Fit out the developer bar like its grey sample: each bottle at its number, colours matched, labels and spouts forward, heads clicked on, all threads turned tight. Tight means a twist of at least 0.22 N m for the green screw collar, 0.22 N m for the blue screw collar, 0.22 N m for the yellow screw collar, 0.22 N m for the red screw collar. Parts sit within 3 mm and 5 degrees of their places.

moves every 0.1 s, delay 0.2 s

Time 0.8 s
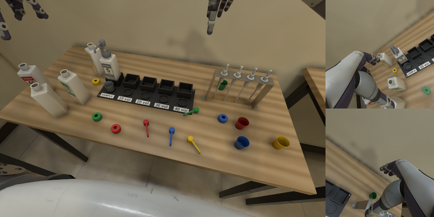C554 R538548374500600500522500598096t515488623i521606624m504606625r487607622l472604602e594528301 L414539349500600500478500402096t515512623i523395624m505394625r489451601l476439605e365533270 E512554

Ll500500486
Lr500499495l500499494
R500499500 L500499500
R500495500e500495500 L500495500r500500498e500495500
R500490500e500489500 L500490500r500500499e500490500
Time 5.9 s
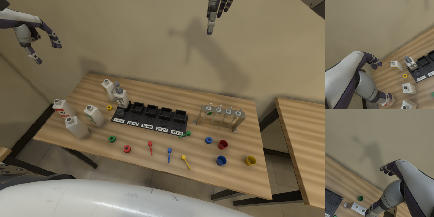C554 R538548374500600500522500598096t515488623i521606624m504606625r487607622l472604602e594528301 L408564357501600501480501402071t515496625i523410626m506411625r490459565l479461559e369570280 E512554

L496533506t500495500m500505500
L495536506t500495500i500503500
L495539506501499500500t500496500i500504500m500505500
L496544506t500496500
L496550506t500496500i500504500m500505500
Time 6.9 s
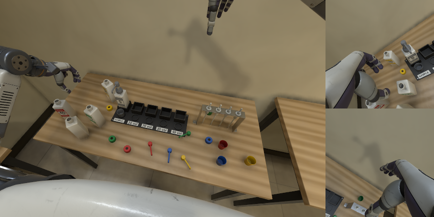C554 R538548374500600500522500598096t515488623i521606624m504606625r487607622l472604602e594528301 L403610364501600501481501402048t515485624i523421626m506424625r490459566l478461560e379598269 E512554

L499551501t500498500i500502500m500501500r500500501l501500500
L499540500t500491499i500506499m500504499r500500499l500500499
L500527500t499504501i500499500m500497501r500500501l500500501
L501513500
hold
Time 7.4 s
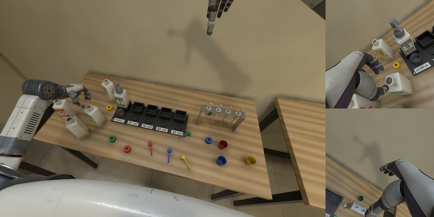C554 R538548374500600500522500598096t515488623i521606624m504606625r487607622l472604602e594528301 L402639365501600501481501402035t515478624i523427625m506428625r490459566l479461559e386608262 E512554

hold
hold
hold
L499508501t500499500
L499516501501499501500t500498500m500501500
L500518501t501492499i500503500m500503499r500500499l500500499
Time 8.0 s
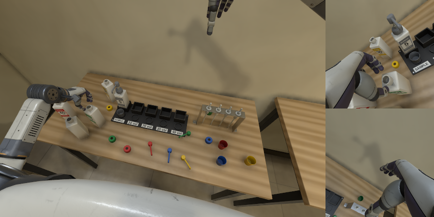C554 R538548374500600500522500598096t515488623i521606624m504606625r487607622l472604602e594528301 L403642365501600502481502402041t515481625i523426625m506425625r490459566l479461560e387609261 E512554

L500516500500500500500t500498500i500502500m500502500r499500500
L500510500t501492499i500503500m500504499r500500499
Lt500502500i501500500m500500501r500500501
Lt500503500m500499500
Li500499500
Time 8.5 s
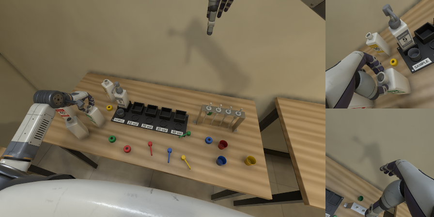C554 R538548374500600500522500598096t515488623i521606624m504606625r487607622l472604602e594528301 L402650365500600502482502402033t515476624i523428625m506428625r490459566l479461559e389611260 E512554

Lt500496500i500505500m500505500
Lt500496500i500505500m500505500
Lt500496500i500505500m500505500
Lt500497500i500505500m500505500
Lt500497500i500505500m500505500
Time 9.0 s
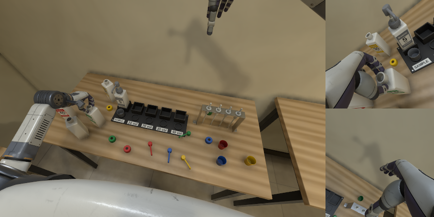C554 R538548374500600500522500598096t515488623i521606624m504606625r487607622l472604602e594528301 L403650365500600502482502402028t515475624i524432625m506431625r490460567l479461559e389611260 E512554

Lt500496500i500505500m500505500
Lt500496499i499502499m500502499r500500499
Lt501485496i498506498m500506497r500500497l500500499
Lt502475491i498511496m499510495l501500497
Lt503473490i498513496m499512495r500500497
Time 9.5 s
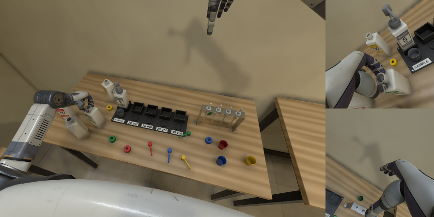C554 R538548374500600500522500598096t515488623i521606624m504606625r487607622l472604602e594528301 L402650365500600502482502402022t515473625i524436626m506436626r490460566l479461559e389611260 E512554

L500498500t502473490i498515495m499513494r500500497l501499497
L501487500r500500497
L503477501r500500497l500500498
L512475505500499500500m500513495r500500497l500500498
L522479507500498500500
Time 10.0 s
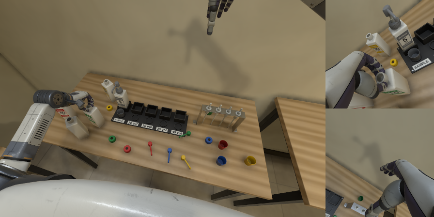C554 R538548374500600500522500598096t515488623i521606624m504606625r487607622l472604602e594528301 L403648365500600502482502402019t515470624i524436625m505437625r490460561l479460555e389611260 E512554

L533485504500496500500r500499497l500499498
L541489497500495500500
L548490485500495500500
L552488476500495500500r499499499l500499499
R500499499 L551489480500495500500
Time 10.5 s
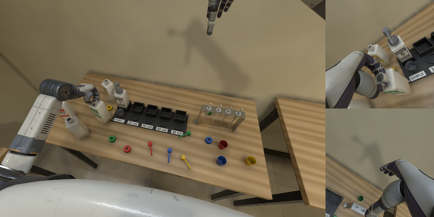C554 R538548374500600500522500598096t515488623i521606624m504606625r487607622l472604602e594528301 L416638366500600502487502401019t515471624i524437625m505437625r490459557l479460552e391612265 E512554

L547490493500494500500
L543493514499494499500r500499499
L541494533499494499500
L536495546499494500500
L532497552500494500500
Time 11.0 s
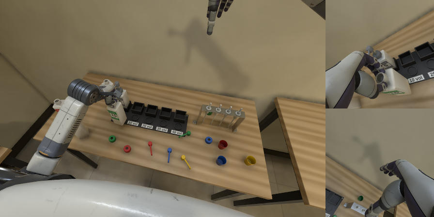C554 R538548374500600500522500598096t515488623i521606624m504606625r487607622l472604602e594528302 L442633362500600502498502400019t515471624i524437625m505437625r490458556l478459551e403620272 E512554

L526500547501495500500
L520503538501497500500
L512509524500498500500
L505513511
L501510503
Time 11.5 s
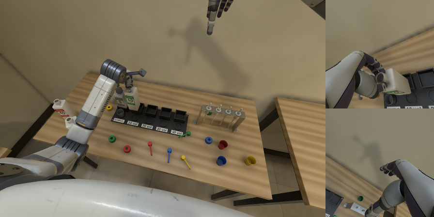C554 R538548374500600500522500598096t515488623i521606624m504606625r487607622l472604602e594528301 L458632386500600502507502400019t515471624i524437625m505437625r490457556l478459551e422618295 E512554

hold
hold
hold
L500503500502501500500
L500507501502502500500
